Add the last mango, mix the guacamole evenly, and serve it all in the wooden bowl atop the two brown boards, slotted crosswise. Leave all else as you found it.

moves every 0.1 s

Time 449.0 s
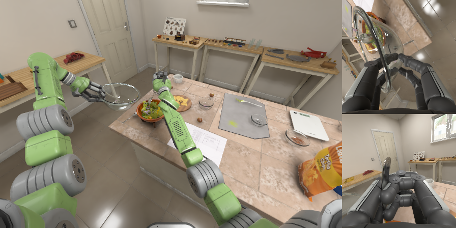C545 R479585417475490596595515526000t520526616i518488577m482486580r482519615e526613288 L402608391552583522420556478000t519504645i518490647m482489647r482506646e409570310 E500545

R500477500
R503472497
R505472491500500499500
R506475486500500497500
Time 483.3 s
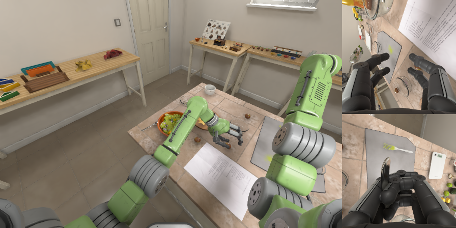C545 R652605357544590499578461450000t521526616i518489577m482485581r482519615e583574297 L569627334571566477437575518042t519529647i518471647m482471646r482529647e480604287 E500545

hold
hold
hold
hold
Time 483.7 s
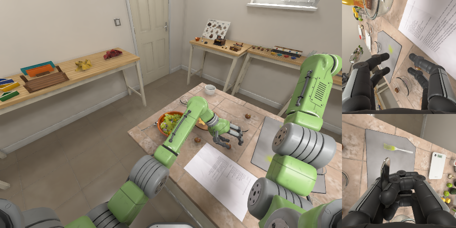C545 R652604357544590500578461450000t521527616i518489577m482485581r482519615e583574297 L569627334571566477437575519042t519529647i518471647m482471646r482529647e480604287 E500545

hold
R498510500499501501500e502508503 Le501498502
R497522499498501502500e502517504 Le501497502
R497536498498502503500
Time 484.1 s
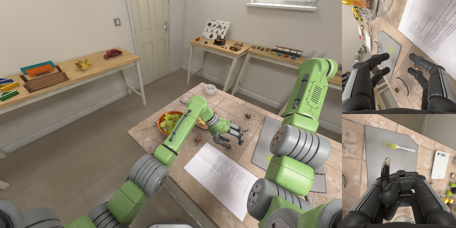C545 R652610357543590498578462450000t521527616i518489577m482485581r482519615e584577297 L569626334571566477437575518042t519529647i518471647m482471646r482529647e480602287 E500545

R498545497497502503500
R498550496497502503500
R496550496497503504500
R496548496497503504500
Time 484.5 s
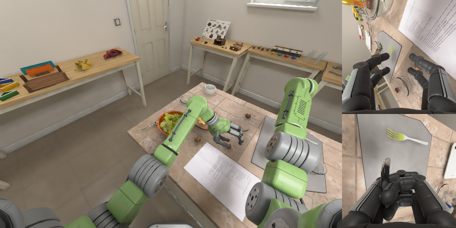C545 R651632356538592491577464448000t521526616i518489577m482485581r482519615e584586298 L569626334571566477437575519042t519529647i518471647m482471646r482529647e480602287 E500545

R497544497498502503500
R498535498
R498525499
R498518498
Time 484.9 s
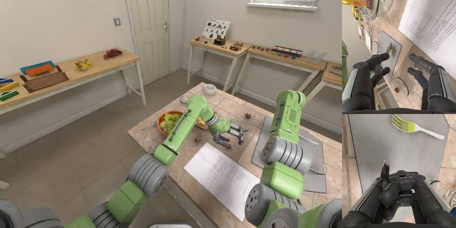C545 R651647356536593490577464448000t521527616i518489577m482485581r482519615e584592298 L569626334571566477437575519042t519529647i518471647m482471646r482529647e480602287 E500545

R498514498
R499509499
R499505499
hold
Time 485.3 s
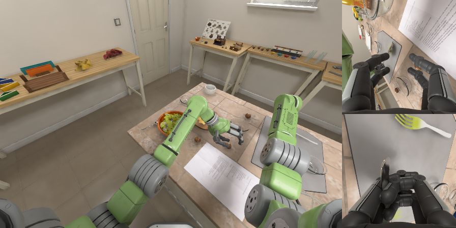C545 R651651356536593490578464448000t521527616i518489577m482485581r482519615e585594298 L569626334571566477437575519042t519529647i518471647m482471646r482529647e480602287 E500545

hold
Ri500496503
hold
hold
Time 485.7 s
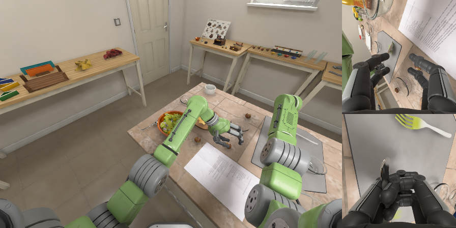C545 R651651356535593490578465448000t521526616i518489577m482485581r482519615e585594298 L569626334571566477437575519042t519529647i518471647m482471646r482529647e480602287 E500545

Ri500496502
hold
hold
hold
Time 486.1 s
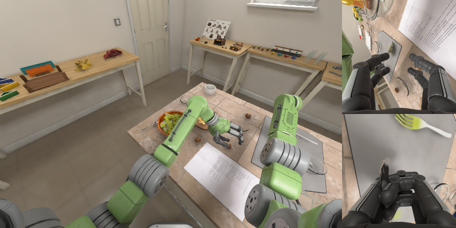C545 R651651356536593490578465448000t521527616i518488577m482485581r482519615e585594298 L569626334571566477437575519042t519529647i518471647m482471646r482529647e480602287 E500545

hold
hold
hold
hold
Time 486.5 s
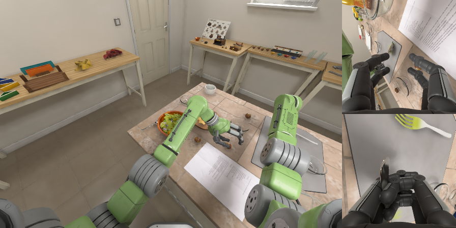C545 R651651356536593490578465448000t521526616i518489577m482485581r482519615e585594298 L569626334571566477437575519042t519529647i518471647m482471646r482529647e480602287 E500545

hold
hold
hold
hold
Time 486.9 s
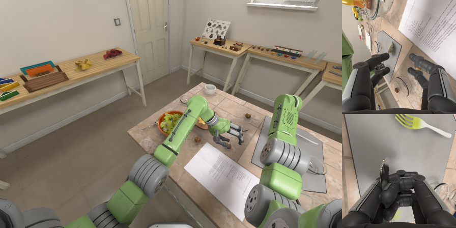C545 R651651356536593490578465448000t520526616i518489577m482485581r482519615e585594298 L569626334571566477437575519042t519529647i518471647m482471646r482529647e480602287 E500545

hold
hold
hold
hold
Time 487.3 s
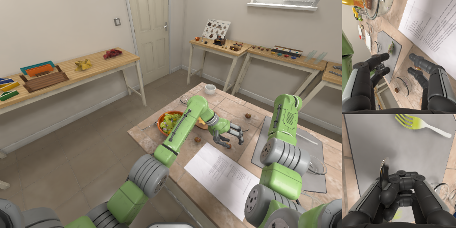C545 R651651356536593490578465448000t521527616i518488577m482485581r482519615e585594298 L569626334571566477437575519042t519529647i518471647m482471646r482529647e480602287 E500545

hold
hold
hold
hold
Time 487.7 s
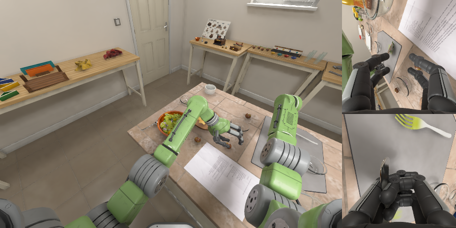C545 R651651356536593490578465448000t521526616i518489577m482485581r482519615e584594298 L569626334571566477437575519042t519529647i518471647m482471646r482529647e480602287 E500545

hold
hold
hold
hold
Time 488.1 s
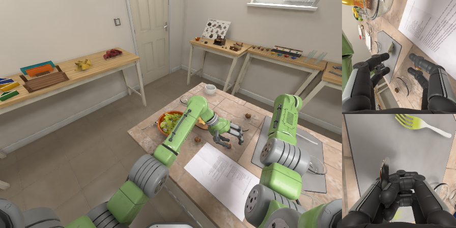C545 R651651356536593490578465448000t520526616i518489577m482485581r482519615e585594298 L569626334571566477437575519042t519529647i518471647m482471646r482529647e480602287 E500545

hold
hold
hold
hold
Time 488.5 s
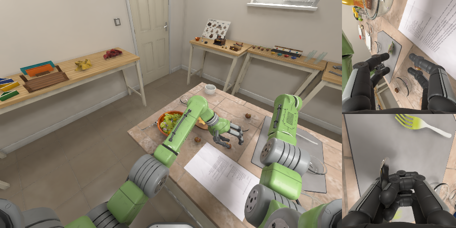C545 R651651356536593490578465448000t521527616i518488577m482485581r482519615e584594298 L569626334571566477437575519042t519529647i518471647m482471646r482529647e480602287 E500545

hold
hold
Rt500498504i500497504r500501502
Rt502482522r500491511
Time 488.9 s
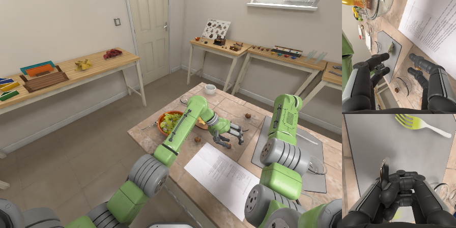C545 R651651356536593490578465448000t521525619i518488578m482485581r482518617e585594298 L569626334571566477437575519042t519529647i518471647m482471646r482529647e480602287 E500545

Rt502475525r500489512
Rt502472523i500497504m500497505r500488511
Rt499475513i500497504m500497505r500487510
R499499499t499479507i500497504m500498505r500486509
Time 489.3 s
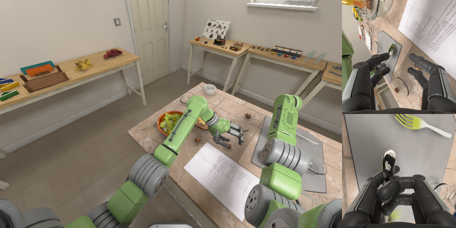C545 R651651356536593490578465448000t522491647i518484583m482482588r482503632e584594298 L569626334571566477437575519042t519529647i518471647m482471646r482529647e480602287 E500545

Rt499482503i500497505m500498505r500486509
Rt500484500i500498504m500498505r500485507
Rt500485499i500498505m500498505r500484506
Rt500489499i500498505m500498505r500484506
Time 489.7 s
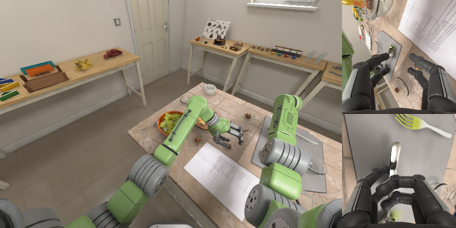C545 R651651356536593490578465448000t522471647i518481589m482479594r482484641e585594298 L569626334571566477437575519042t519529647i518471647m482471646r482529647e480602287 E500545

Ri500498505m500499504r500483505
Ri500498505r500485504
Ri500498505r500487503
Ri500499505
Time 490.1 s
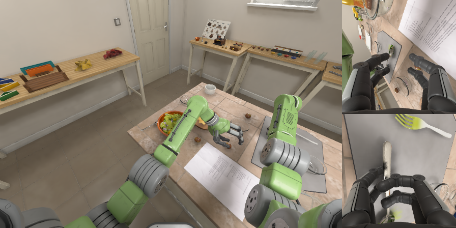C545 R651651356536593490578465448000t521467647i518479595m482478597r482467646e585594298 L569626334571566477437575519042t519529647i518471647m482471646r482529647e480602287 E500545

Rr500499501
R498498499t499502499r500503500
Rt498505498
Rt498505498
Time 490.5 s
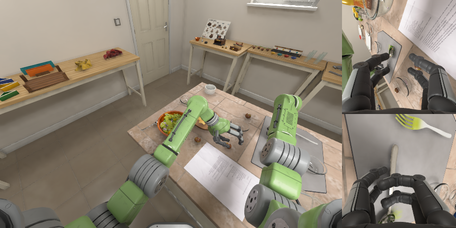C545 R651651356536593490578465448000t520470646i518479597m482478597r482468647e584594298 L569626334571566477437575519042t519529647i518471647m482471646r482529647e480602287 E500545

Rt498505498
Rt499504497r500501500
Rt499504497
Rt500504497
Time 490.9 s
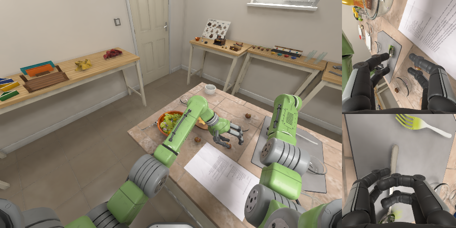C545 R651651356536593490578465448000t519475642i518479597m482478597r482468647e584594298 L569626334571566477437575519042t519529647i518471647m482471646r482529647e480602287 E500545

hold
hold
hold
hold
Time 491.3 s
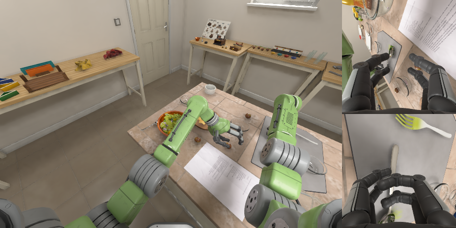C545 R651651356536593490578465448000t519477641i518479597m482478597r482469647e584594298 L569626334571566477437575519042t519529647i518471647m482471646r482529647e480602287 E500545

R499493499t500477505i500531539m500531539r500483499 Lt500505500i500495500m500495500r500504500
R499486499t500470505i500573549m500573549r500478499 Lt500510500i500490500m500490500r500510500
R498477499t500471504i500575541m500575541r500476500 Lt500515500i500485500m500485500r500515500
R496470499i500552514m500553514 Lt500517500i500482500m500482500r500518500
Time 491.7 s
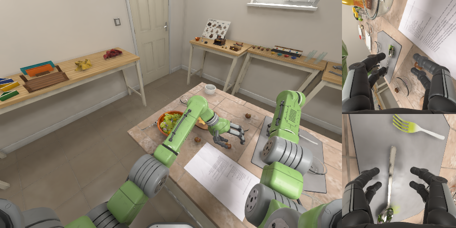C545 R650644356536593490578465448079t519447647i518543647m482542647r482446647e584592298 L569626334571566477437575519065t519541647i518460647m482460647r482540647e480602287 E500545

R492460500i500525501m500526501 Lt500518500i500481500m500481500r500519500
R489454501t500496499i500510499 Lt500514500i500485500m500485500r500515500
R488451501m500505500
R489452501 Lr500504499
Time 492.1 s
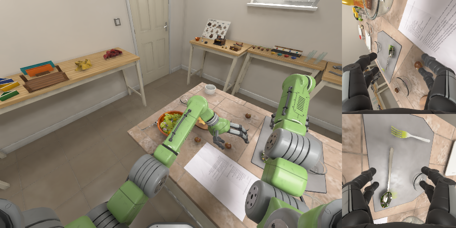C545 R647625357536593490578464448099t519442646i518557647m482558647r482442647e583582298 L569626334571566477437575519098t519557647i518443647m482443647r482557647e480602287 E500545

R491461501
R493472500 L499499499
R496484499
R498494499
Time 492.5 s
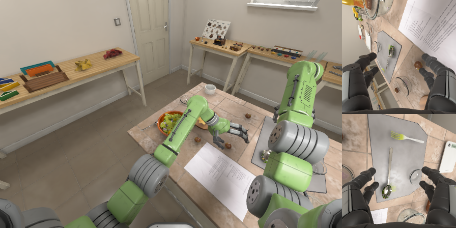C545 R645615357536593490578464448100t519442646i518558646m482558647r482442647e582575299 L569626334571566477437575519099t519558647i518443647m482443647r482558647e480602287 E500545

hold
hold
hold
hold
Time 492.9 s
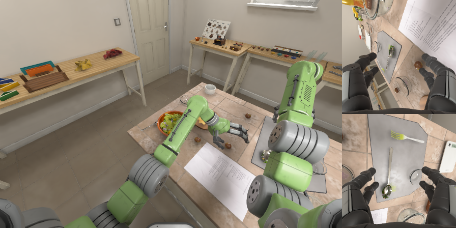C545 R644615357536593490578465448100t519442646i518558646m482558647r482442647e582574299 L569626334571566477437575519099t519558647i518443647m482443647r482558646e480602287 E500545

hold
hold
hold
hold
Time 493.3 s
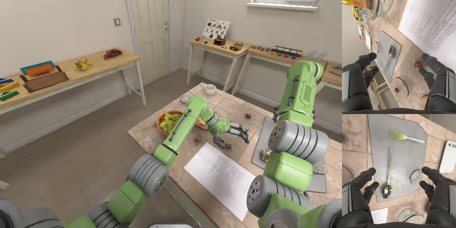C545 R644615357536593490578465448100t519442646i518558646m482558647r482442647e582574299 L569626334571566477437575519099t519558647i518443647m482443647r482558646e480602287 E500545

hold
hold
hold
hold
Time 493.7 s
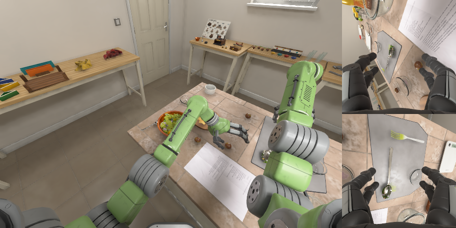C545 R644615357536593490578465448100t519442646i518558646m482558647r482442647e582574299 L569626334571566477437575519099t519558647i518443647m482443647r482558646e480602287 E500545

hold
hold
hold
hold
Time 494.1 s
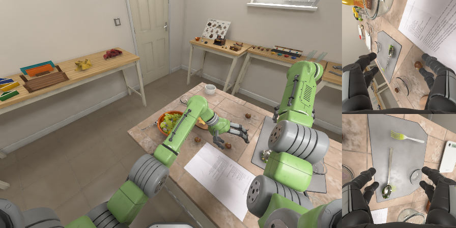C545 R644615357536593490578465448100t519442646i518558646m482558647r482442647e582574299 L569626334571566477437575519099t519558647i518443647m482443647r482558646e480602287 E500545

hold
hold
hold
hold
